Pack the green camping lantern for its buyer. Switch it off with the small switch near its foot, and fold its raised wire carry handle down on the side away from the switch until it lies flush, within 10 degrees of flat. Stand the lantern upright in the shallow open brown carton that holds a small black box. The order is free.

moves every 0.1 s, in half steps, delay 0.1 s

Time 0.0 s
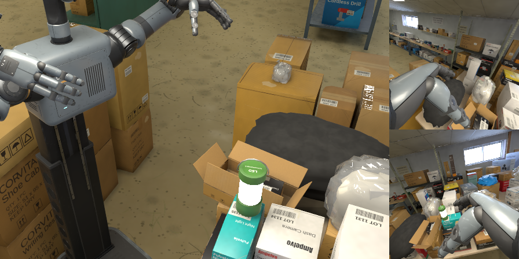C536 R430608451561564547568489427096t517487622i529606624m506607625r482607621e341659437 L519617549540566437412510454096t517513622i529394623m506393625r482393621e483633645

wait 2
L503502501
L509504500
L513508499498498501500e505508497
L518512499e509512492
L524516498498498501500e511520496
L528520496e511518491
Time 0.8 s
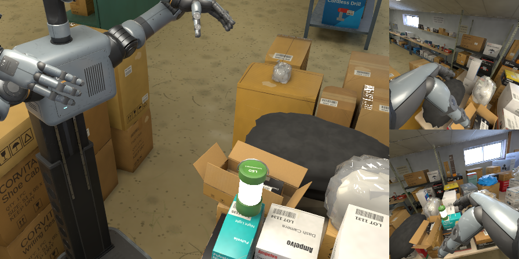C536 R430608451561564547568489427096t517487622i529606624m506607625r482607621e341659437 L521619549541566437412509453096t517513622i529394623m506393625r482393621e484634644

L530524492498498501500e515520489
L530528488e518524487
L530530483499500503500e520524486
L531532478e522524485
L530534472500502500500e523522480
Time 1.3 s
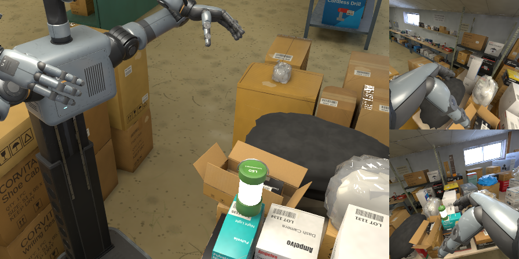C536 R430608451561564547568489427096t517487622i529606624m506607625r482607621e341659437 L529626546540566436412507452096t517513622i529394623m506393625r482393621e488641642

L526536465502504499500e527524475
L523538459503504501500e532524471
L518538455503506501500e531522469
L514536451503508498500e529520470
L507534448505508497500e531516466
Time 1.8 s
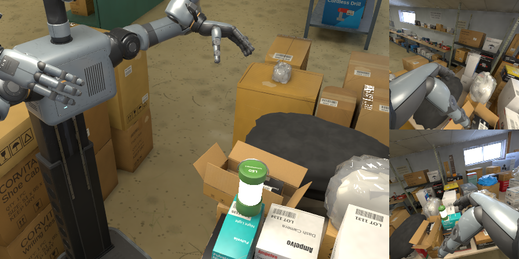C536 R430608451561564547568489427096t517487622i529606624m506607625r482607621e341659437 L536636536538567436411508456096t517513622i529394623m506393625r482393621e496647635

L503532445505510497500e529512465
L499530445507510496500e528508464
L495528447506510494500e523504464
L493524451506510494500e521502468
L490520455506510494500
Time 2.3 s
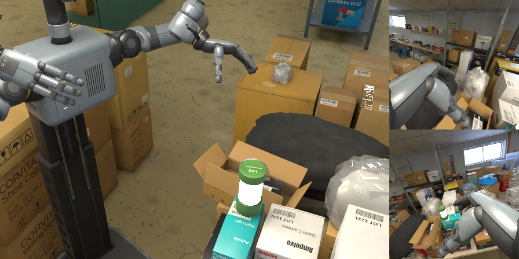C536 R430608451561564547568489427096t517487622i529606624m506607625r482607621e341659437 L537645521535569437408514464096t517513622i529394623m506393625r482393621e503649625

L491518459504510495500
L491516468504508495500e511500480
L493510476504506495500e508494482
L494506481e508494486
L496504489502502499500
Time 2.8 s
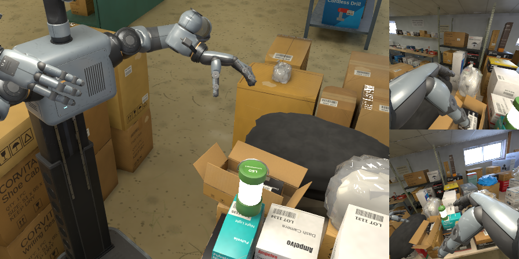C536 R430608451561564547568489427096t517487622i529606624m506607625r482607621e341659437 L535649511533571438406520472096t517513622i529394623m506393625r482393621e508649618

hold
L500502500
hold
hold
R502500499
R510506497 L501502497
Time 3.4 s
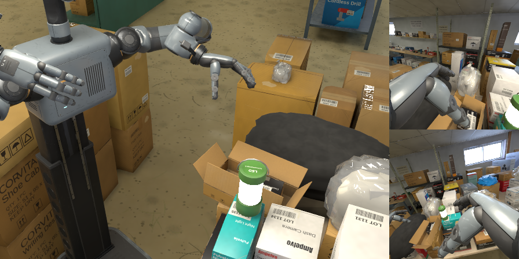C536 R430608451561564547568489427096t517487622i529606624m506607625r482607621e341659437 L534650510533571438406521474096t517513622i529394623m506393625r482393621e508649616

R522514494502500499500 L502504495
R541526491505500497500 L504508491502502499500
R560538484507500496500 L506512485
R575548478508500493500 L509516479502504499500
R585554475508500493500 L511520475502504499500
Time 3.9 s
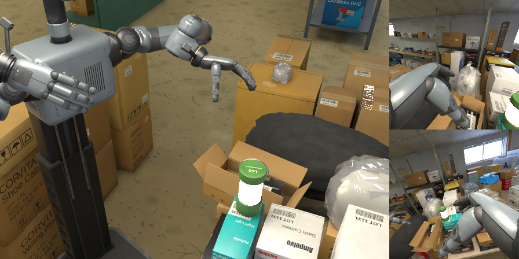C536 R439613449562561549568490427096t517487622i529606623m506607625r482607621e343661436 L535652508533572438406521474096t517513622i529394623m506393625r482393621e509650615

R587558476509500495500 L513524470502504499500
R587556476510500494500 L513526467503504498500
R587556476509500492500e546536499 L514530464502506496500
R587556476508502493500e551538501 L515532462502506496500
R588556477508502493500e552534503 L515532462503506498500
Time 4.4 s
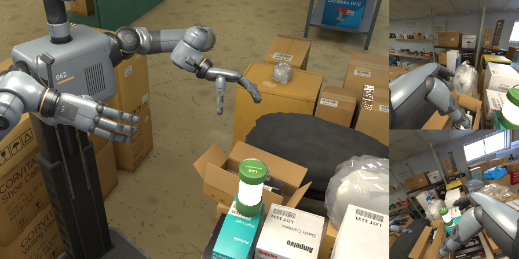C536 R463629442564554555568493427096t517487622i529606623m506607625r482607621e353670436 L538659499531573439405523479096t517513622i529394623m506393625r482393621e511654609

R588556477509500492500 L515530462502506499500
R587556476509500492500 L515532462502506499500
R587556476508502493500 L514532460503506498500
R587556476508502493500 L514532460503504498500
R587554476510502494500 L515532462503504498500
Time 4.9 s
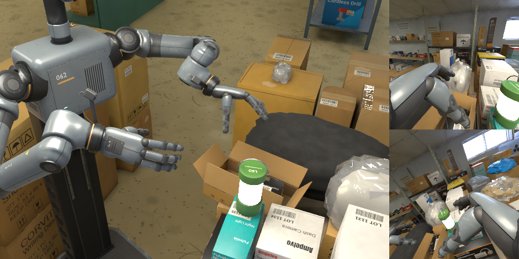C536 R487644435567545559568495427096t517487622i529606623m506607625r482607621e368678438 L542668488529574440404525485096t517513622i529394623m506393625r482393621e513660601

R589556475510502494500 L515532462503506498500
R589556475508500493500 L516532463502506496500
R587558478508500493500 L514530464502506496500
R585560484509502492500e573520535 L513526467502504499500
R581566493509502492500e569522541 L511522471502504499500
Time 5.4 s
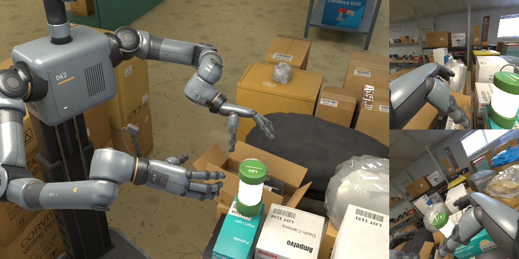C536 R511660429569537562568497427096t517487622i529606623m506607625r482607621e386683443 L547677478528576441404528491096t517513622i529394623m506393625r482393621e513664592

R574572504510502494500e561522543 L509520474502504499500
R558572518509502495500 L508516482502502499500
R543564524507502496500 L506512485502502499500
R527546519505502497500 L503508489
R514528513 L501506493
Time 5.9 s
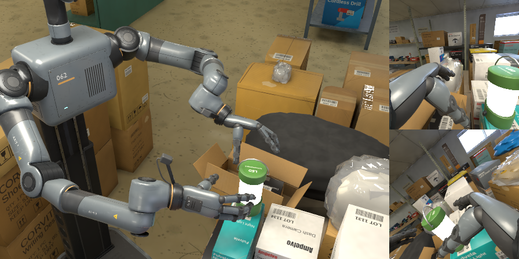C536 R529678431571528565568500426096t517487622i529606623m506607625r482607621e401689454 L549683471527577442404529495096t517513622i529394623m506393625r482393621e513666587

R505514504501502497500
R501504502
hold
hold
hold
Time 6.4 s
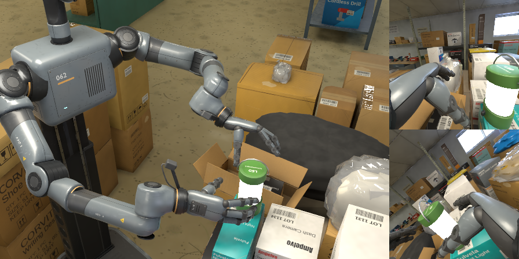C536 R531682433572526564567500426096t517487622i529606623m506607625r482607621e403690456 L550683470526577441404529495096t517513622i529394623m506393625r482393621e513666586

hold
R506504503498500504500t500504501i500496501m500495500r500495500 L499500498
R516508507495500507500 L499502498
R525512516492500509500i500496501m500495500r500495500 L501504497
R533516522488500511500t500506501i499494500m500495500r500495500 L502506496503498501500
R536514528492500509500t500508501m500495500r500495500 L502506495
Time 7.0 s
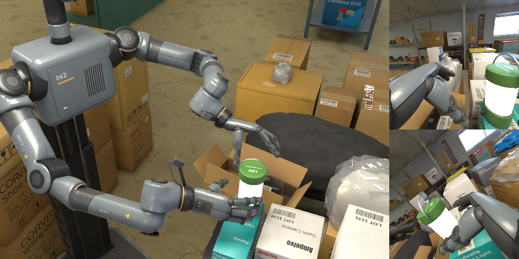C536 R535684435570533563567500426094t517491623i529601625m506602625r483601621e405688456 L550684470527577442404529495096t517513622i529394623m506393625r482393621e513666586

R534512527i500495500m500495500r500495500 L502506495503496501500e501494486
R527510524499500503500t500504500i500495500m500495500r500495500 L501508493504494502500e503488485
R519506517t500503500i499495500m500495500r500495500 L501508490504496502500e504486486
R508504509t500503500i500495500m500495500r500495500 L501512490504496502500e503488480
R502500503t500504500i500495500m500495500r500495500 L503512489504494502500e503488480
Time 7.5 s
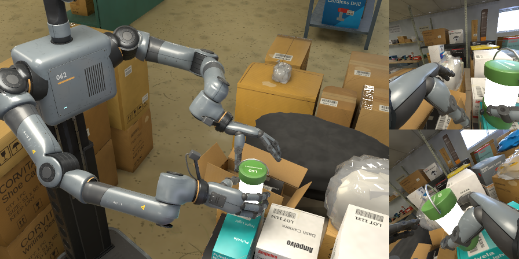C536 R543688441569538562567500426076t517500624i528592625m506593625r483593621e411684458 L550687468527579445404528492096t517513622i529394623m506393625r482393621e514665582

Ri500495500m500495500r500495500 L503514489505494502500e501488474
Rt500503500i500495500m500495500r500495500 L501514490505494502500e501490477
Rt500504500i500495500m500495500r500495500 L500512488504494502500e501488477
Ri500495500m500495500r500501500 L502510492504494502500e501488481
Rt499504500i500495500m500495500r500501500 L503508494504496502500e501488486
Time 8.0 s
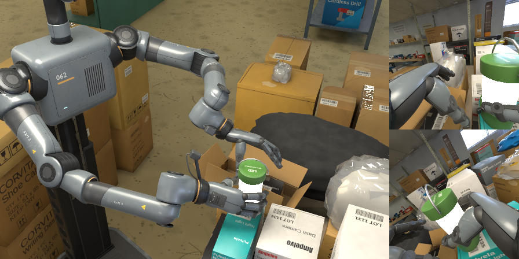C536 R543688441569538562567500426063t517505624i527584625m506586625r484586621e411684458 L551690465529582450404526487096t517513622i529394623m506393625r482393621e514661576

Rt499504500i500495500m500495500r500502500 L501508493504496502500e501486486
Ri500495500m500495500 L502506495e500488484
Rt500504500i500495500m500499500 L500504496503498501500e500488488
Rt500499500i500495500m500501500 L501504497e502486495
Rt501500500i500499500m500499500 Le502488495
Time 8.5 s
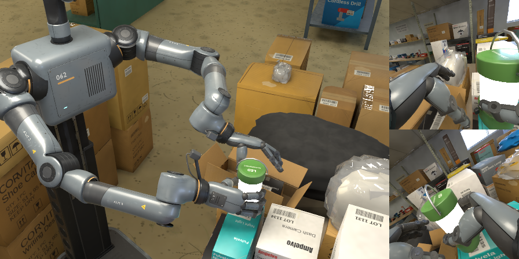C536 R543687441569537562567500426054t516509624i526577625m506581625r484588621e411684458 L552693464529584454404525485096t517513622i529394623m506393625r482393621e514657572

Rt501512499i500494499m500495499r500498500
Rt502526497i499488498m500492499r500497500
Rt502534493i499483496m500490498r500495500
Rt502532494r500495500
R499500498t502533493i498480496m500487498 L499502498
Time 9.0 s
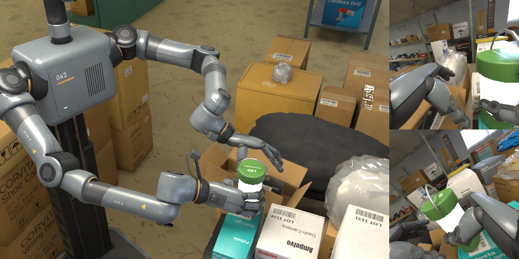C536 R543687442569538562567500426049t516512624i526576624m506580624r484586621e411684458 L552692464529584454404525485096t517513622i529394623m506393625r482393621e514656572

Rr500495500 L499506494e500496496
L498510488e498494485
Rm500488497 L499510482e498490480
L501512481e497490479
L502510483e497492483
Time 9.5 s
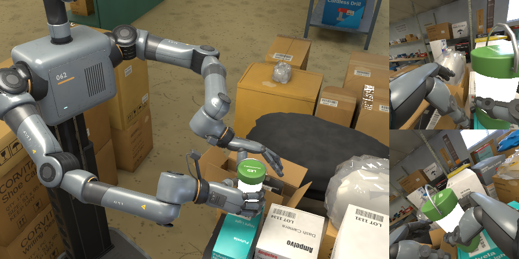C536 R543687441569538562567500426049t516512624i526575625m506579625r484585621e411684458 L552695461529584454404525485096t517513622i529394623m506393625r482393621e514655569

L503506485e497492483
L505504488e497490483
L506502490e499488489
L507502496
L510498501
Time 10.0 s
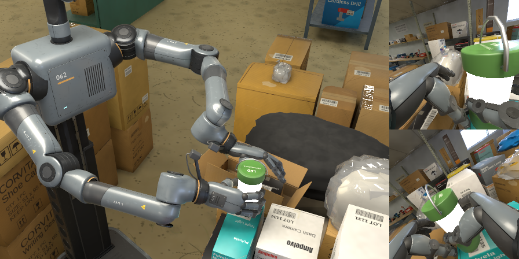C536 R543687441569537562567500426049t516512624i526575625m506579625r484585621e411684458 L553697457529584454404525485096t517513622i529394623m506393625r482393621e514653565

L514498504
L515500506
L516500507t500497501
L517498506t500495502
L518498508500498500500t499493503
